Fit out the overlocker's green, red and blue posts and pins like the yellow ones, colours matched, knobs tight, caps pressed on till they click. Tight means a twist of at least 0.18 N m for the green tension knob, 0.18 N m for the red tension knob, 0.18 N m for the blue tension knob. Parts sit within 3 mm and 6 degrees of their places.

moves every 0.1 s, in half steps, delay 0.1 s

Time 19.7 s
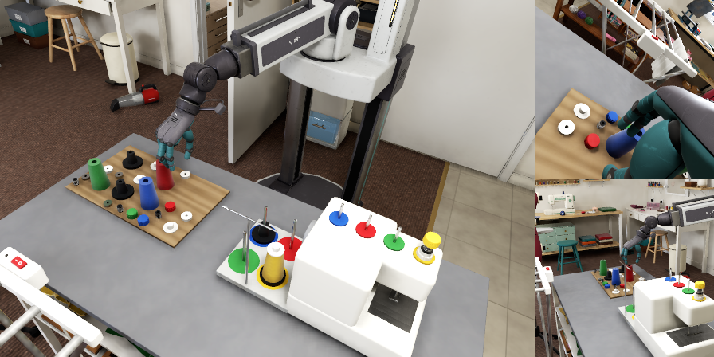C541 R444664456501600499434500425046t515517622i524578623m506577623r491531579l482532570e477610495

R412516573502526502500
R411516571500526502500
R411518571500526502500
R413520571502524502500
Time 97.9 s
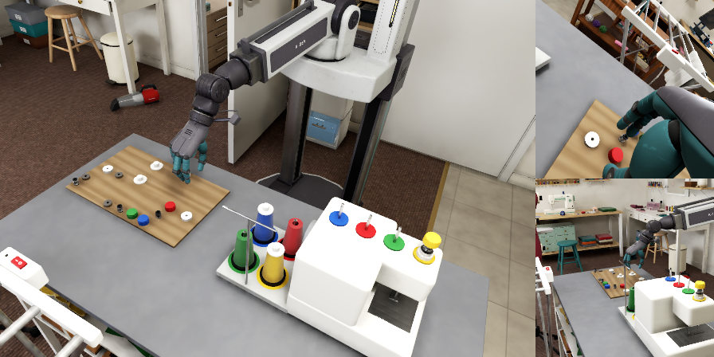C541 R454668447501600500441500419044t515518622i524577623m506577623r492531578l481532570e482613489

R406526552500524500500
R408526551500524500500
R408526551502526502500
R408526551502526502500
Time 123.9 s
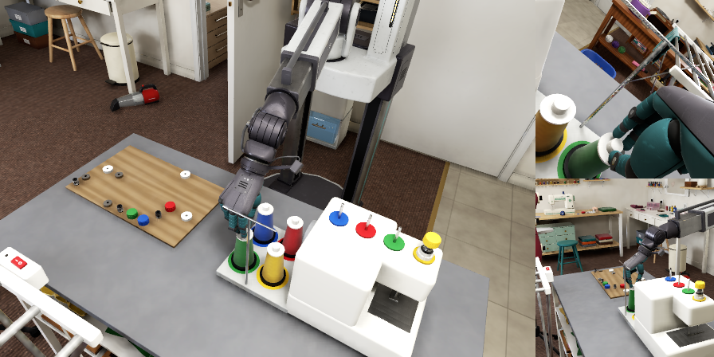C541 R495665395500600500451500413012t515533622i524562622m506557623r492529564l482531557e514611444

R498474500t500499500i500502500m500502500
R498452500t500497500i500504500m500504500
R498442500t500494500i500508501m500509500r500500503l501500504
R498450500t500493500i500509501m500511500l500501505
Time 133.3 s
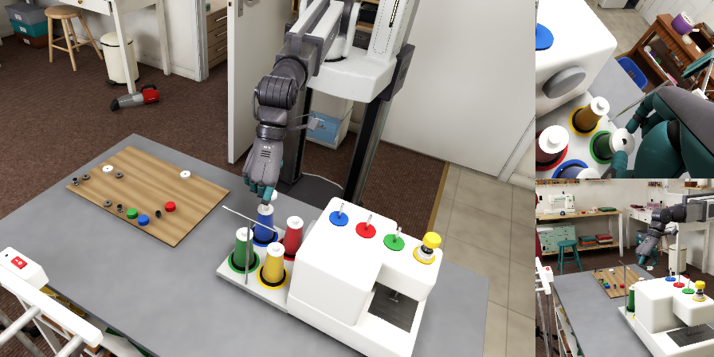C541 R513645403504599513480514403008t518527605i518567605m507532572r492529565l483531558e522591447

R578452459497484496500
R576454462499484496500
R574456462500486498500
R572462463500490498500
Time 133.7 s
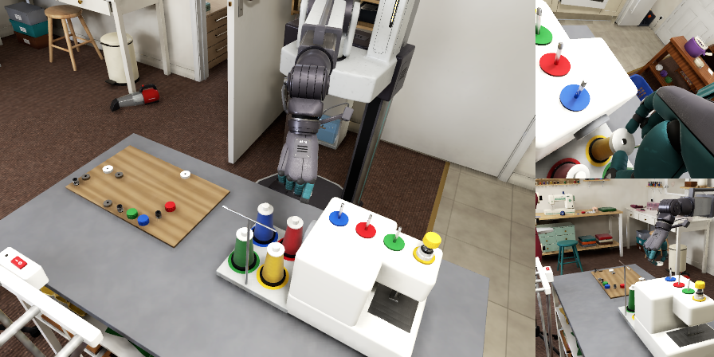C541 R530635395503599513492513401008t518527605i518567605m507532572r492529565l483531558e533583440

R569470465500494498500i500496498r499500498
R554488472t500504498r499500499l501500501
R539504479i500497499m500500501r499500500l501500502
R520506488i500498499m500501502l501500503
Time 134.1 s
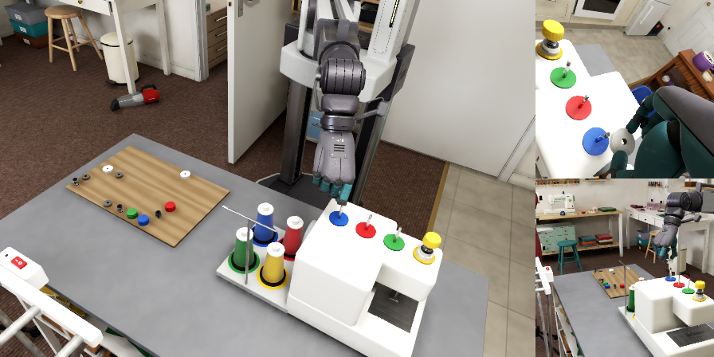C541 R543631388502599513495514401008t518527605i518567605m507532572r492529565l483531558e543580433

Rt500503498m500501504r500500502l501500504
Rr500500502
Rt500503499m500500503l500501503
hold
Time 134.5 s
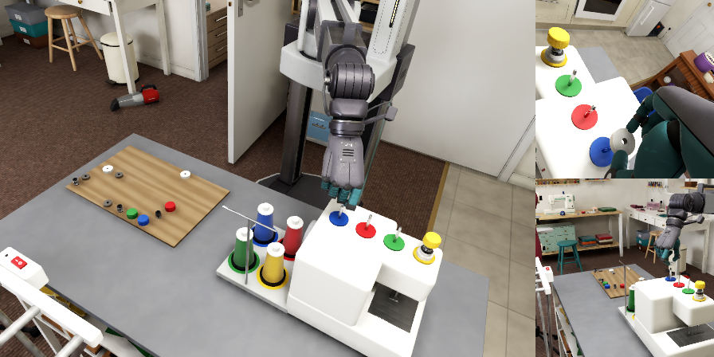C541 R545631387503599513495513401008t518527604i517568605m507533576r492529569l483531561e543580433

hold
R496500501
R494500501
hold
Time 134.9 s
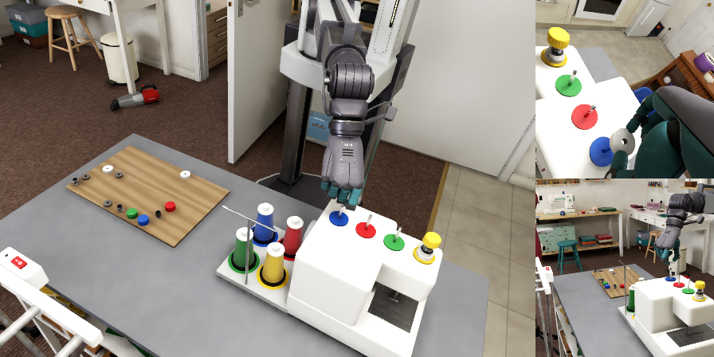C541 R545631387503599513496513401008t518527604i518568605m507533577r492529569l482531562e543580433

Rm500501501r499500500l501500502
hold
hold
R498504498
R498510498
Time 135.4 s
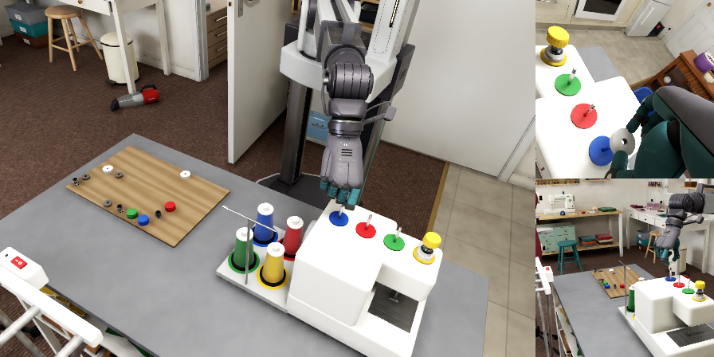C541 R545632387503599513495513401009t517527604i518568605m507534578r492529570l482531563e543580433

R496512501
R496512501
R496512499
R498514498
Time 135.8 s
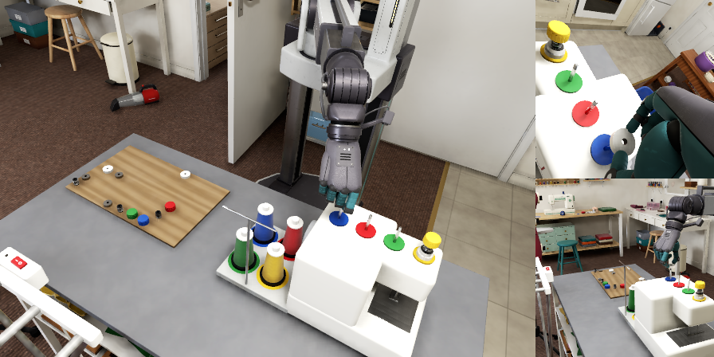C541 R545634387503599513496513401009t517527604i518568605m507534578r492529570l482531563e543582433

R498518500
R498522500
R496526501
R496526501
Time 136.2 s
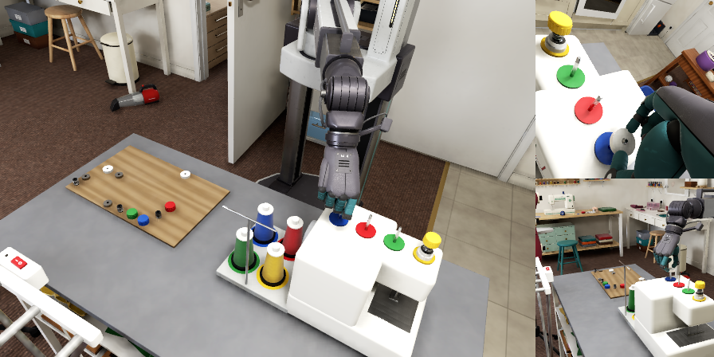C541 R545638387503599513496513401009t517527604i518568605m507534578r492529570l482531563e543585433

R498526500
R498526500
R498522500
R498516500
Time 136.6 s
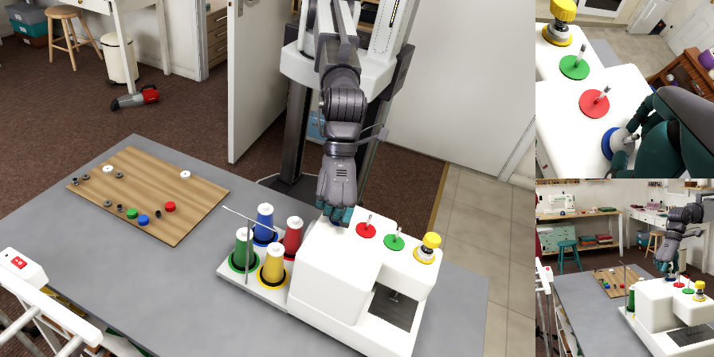C541 R545645387503599513496513401009t517527604i518568605m507534578r492529570l482531563e543591433

R498510500
hold
hold
R498502500500498500500t500501500i500499500
Rt500500501i500500501r500501500l499500500
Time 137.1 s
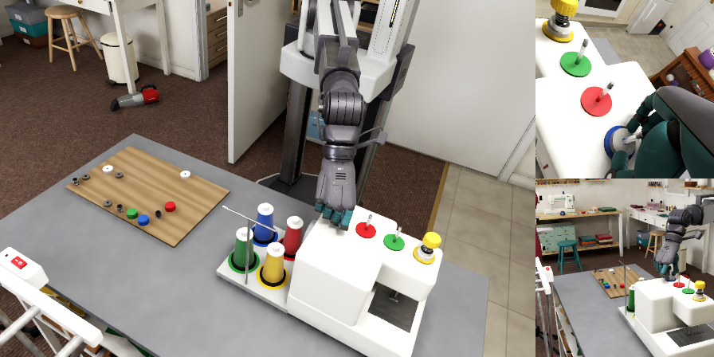C541 R545646387503599513496513401009t517527604i518567605m507534578r492529570l482531563e543592433

Rt500499500i500501500r500500501l499500500
R496498501r500499500l501500500
R496478501t500499499i500502500r500499500l501500500
R498456500t500498500i500502500r500500499
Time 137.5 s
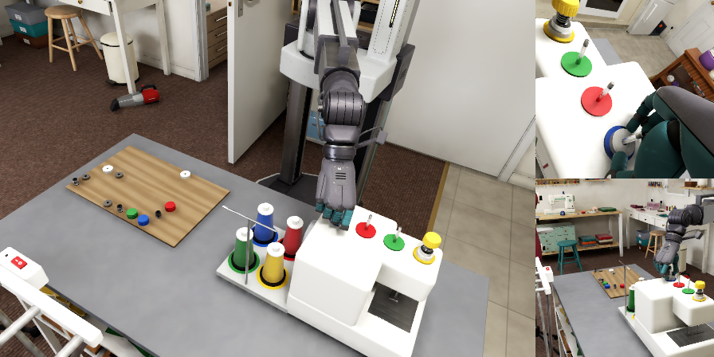C541 R545644387503599513496513401010t517526604i518569605m507534578r492529571l482531563e542591433

R498442500t499495501i499505500m500500501r500501501l500500501
R494442501500502500500t499494502i499507500m500501505r500501503l500500504
R475450511500506500500t499495501m499502507l501500505
R456464524500510500500m499502506r500501503
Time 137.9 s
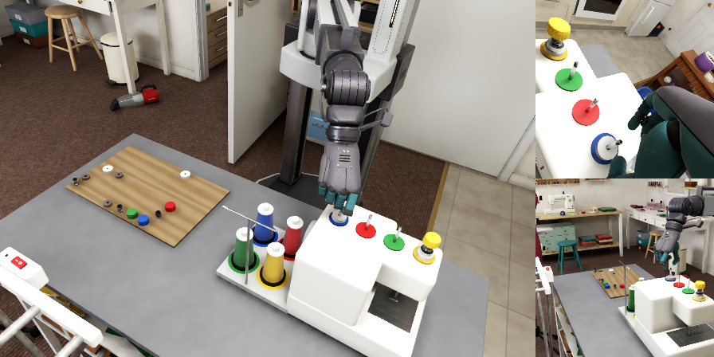C541 R543633388503599513494513401020t517520606i517575605m507535582r492530574l482531566e541581434

R430488539500514500500m499501504r500501503l500501502
R412508551502518500500m500501502r500501503l500501502
R402520556502518500500l500501502
R402526556500518500500l500501503
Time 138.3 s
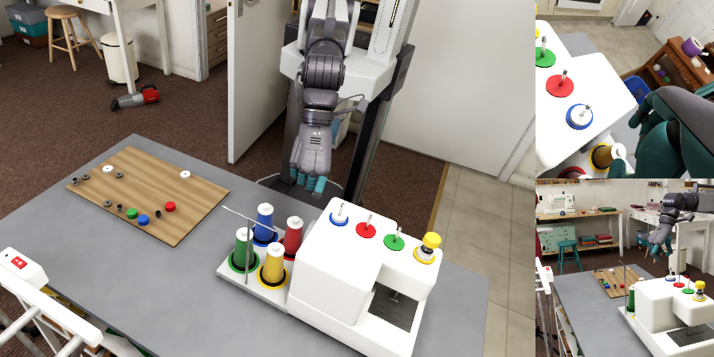C541 R526633398505599513483513402022t516519606i517576605m506536586r492531577l482531569e530581444

R402530554500520500500m500500501
R402532554502520502500
R404534554502520502500
R404534554500518502500
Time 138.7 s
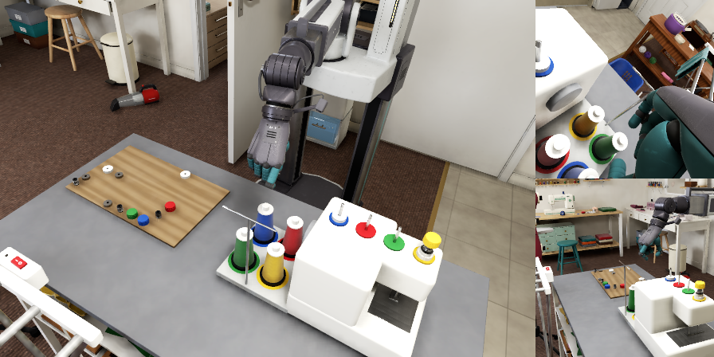C541 R506639410507599512469514406022t516519606i517576605m506536587r492531578l482532570e516587454

R404534554500518502500
R404534554502520502500
R404534554502520502500
R404534554500520502500
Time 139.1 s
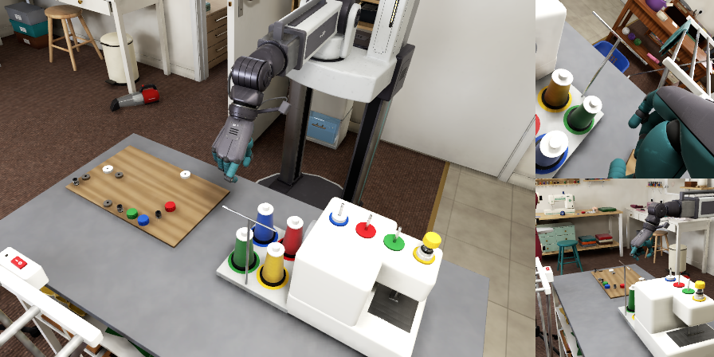C541 R486646421508599512456514411022t516519606i517576605m506536587r492531578l482532570e503593464

R406536554500520502500
R406534552500518502500
R406534552500518502500
R404534554500520502500
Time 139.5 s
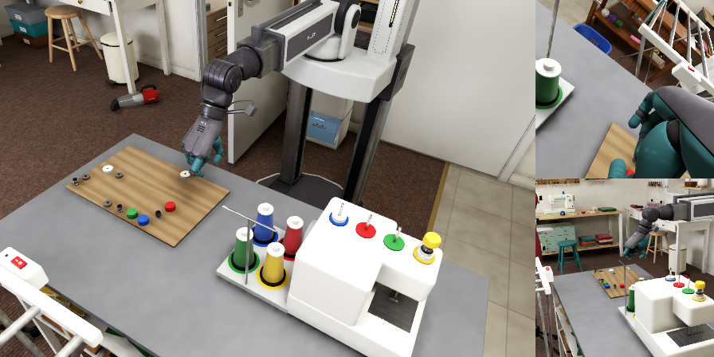C541 R469653431509599511446514417022t516519606i517576605m506536587r492531578l482532570e493597470

R404536554502520500500
R406536554502520500500
R406534552500520502500
R406534554500520502500
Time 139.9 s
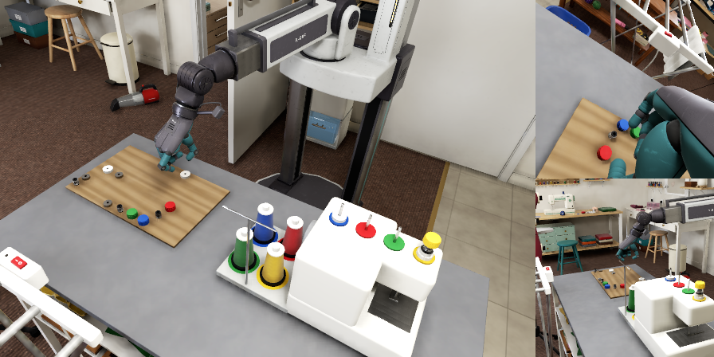C541 R447661444511599509433514427022t516519606i517576605m506536587r492531578l482532570e475605480

R404534554502518502500
R404536554502518502500
R406536552500520502500
R408534551500520502500
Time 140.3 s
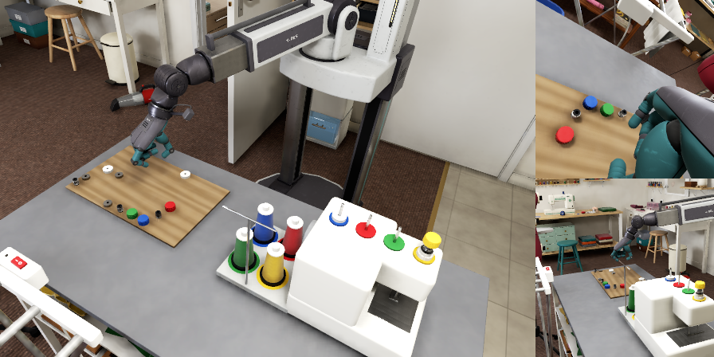C541 R427669456512599508423514437022t516519606i517576605m506536587r492531578l482532570e459611487

R408534553502518502500
R410534551502518502500
R413536548500518502500
R417538547500518502500
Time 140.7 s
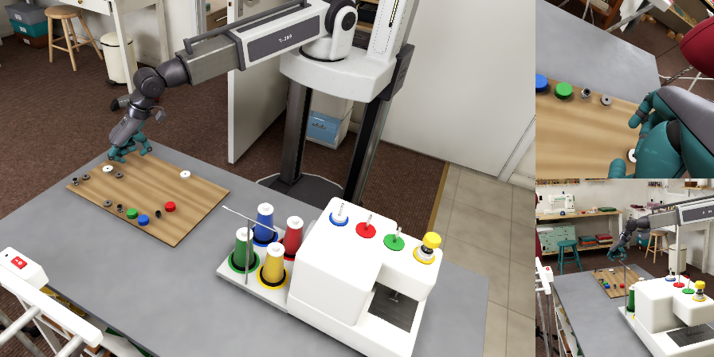C541 R408676467513599507416514448022t516519606i517576605m506536587r492531578l482532570e444618493

R421538545500518502500
R422536542502516502500
R426540540
R435544536
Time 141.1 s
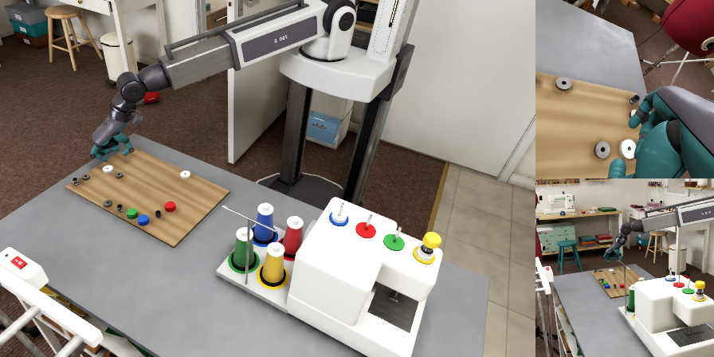C541 R392684476513599506411514457022t516519606i517576605m506536587r492531578l482532570e430625499

R450544527
R467538518
R485524509
R494508503
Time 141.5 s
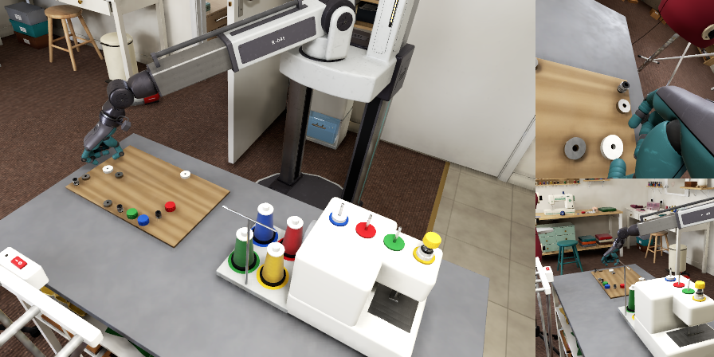C541 R384692480513599506411514457022t516519606i517576605m506536587r492531578l482532570e423631502

hold
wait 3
R502500498
hold
R502500498
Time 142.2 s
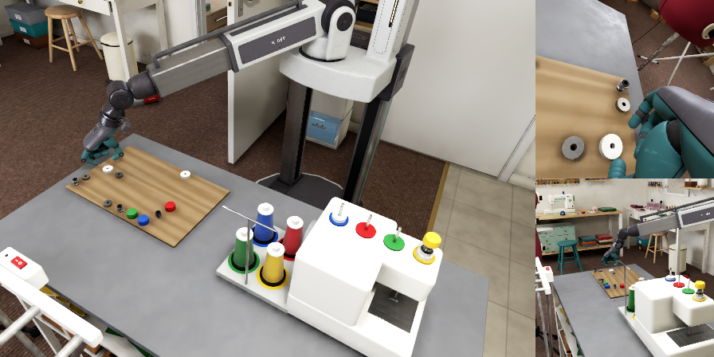C541 R384692480513599506411514457022t516519606i517576605m506536587r492531578l482532570e423632502

hold
hold
hold
R498512500
R498522500
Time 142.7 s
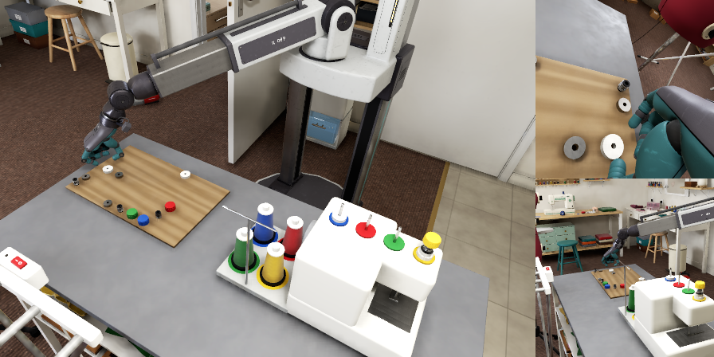C541 R384692480513599506411514457022t516519606i517576605m506536587r492531578l482532570e423632502

R498526498
R500524498
R500522500
R500520500
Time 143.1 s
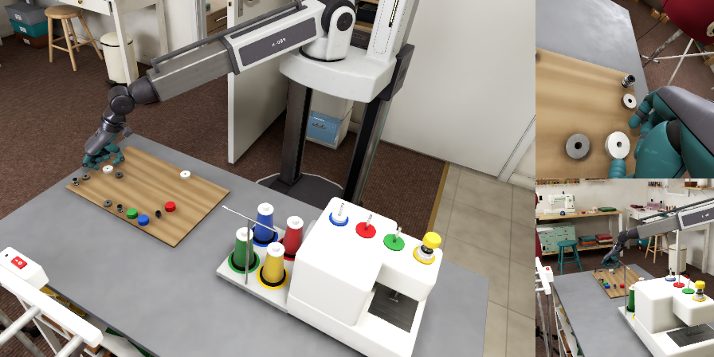C541 R384698480513599506411514457022t516519606i517576605m506536587r492531578l482532570e423637502

hold
R500504498
Ri500501501
hold
Rt500502499i500499501
Rt500504499i500496501
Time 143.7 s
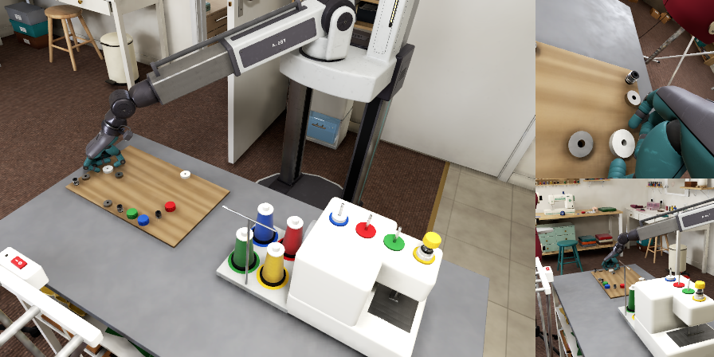C541 R384699480512599506411514457021t516520606i517576605m506536587r492531578l482532570e423638502

hold
Rt501504499i501495500
Rt501503499i501495500
Rt501503499i501495500
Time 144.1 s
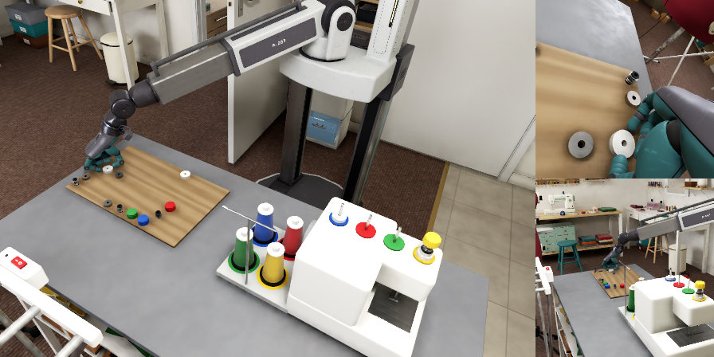C541 R384699480512599506411514457014t517524604i517571605m506536587r492531578l482532570e423638502

Rt500503500i500496500
R500502500t500503500i500496500
Rt500499500i500499500
Rt500501499i500497499m500499497r500499497l501500498
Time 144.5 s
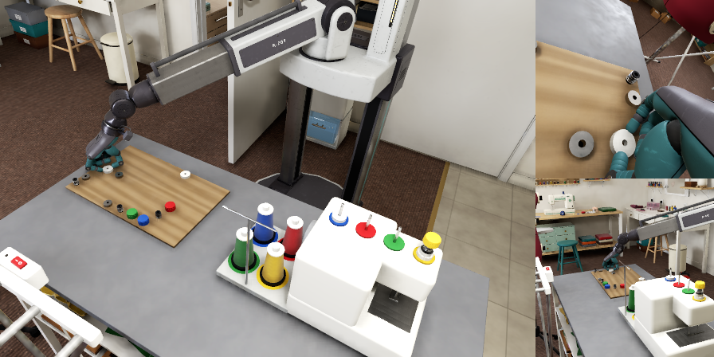C541 R384699480512599506411514457011t517526604i518567605m506536587r492531578l482532570e423638502

Rt500502499m500498496r500499496l501499496
R500496500t500504499i500496499m500498496r500499496l502499496
R500488500m500498496r500499496l502499496
R500482498t500504498i501496499m500498496r500499496l501499496
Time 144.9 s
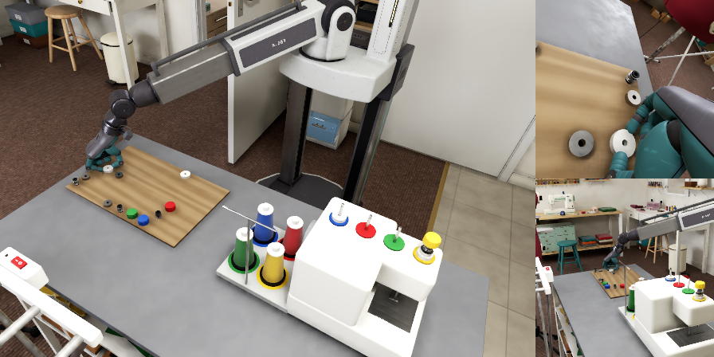C541 R384699481513599506411514457009t517526605i518567605m506534582r492530574l483531566e423637502

R500480498m500499496r500499496
R498476498m500499496r500499496l501500497
R498476500r500499496
R500486500m500500497r500500496
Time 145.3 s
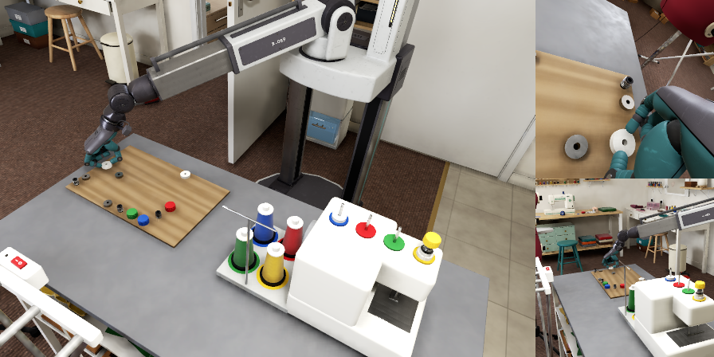C541 R384694480513599506411514457008t518527604i518567605m506532578r492529570l483530561e423633502

hold
hold
R515480491500496500500i500495498m500500498r499500497l500501499
R533458482500490500500t499504498m500500497
